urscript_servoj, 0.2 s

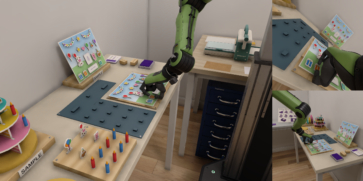R joints -44 46 105 -79 119, 138 -497 4, -11 -5 -99, -6 -100 6, 11, tips 17 28 107, 18 65 108, 7 44 64, -10 42 57. Torso joints 819. Base. Camera 917 -229 522, -79 -35 -51, -40 92 -1
servoj([-0.7670, 0.7959, 1.8256, -1.3710, 2.0750])
rq_move(225)
set_thumb([0.017, 0.028, 0.107])
set_index([0.018, 0.065, 0.108])
set_middle([0.007, 0.044, 0.064])
set_ring([-0.010, 0.042, 0.057])
set_torso([0.819])
set_base([0.000, 0.000, 0.0000])

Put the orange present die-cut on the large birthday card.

servoj([-0.7689, 0.7967, 1.8279, -1.3712, 2.0761])
set_thumb([0.017, 0.027, 0.107])
set_ring([-0.010, 0.041, 0.058])
set_base([0.000, 0.000, 0.0001])
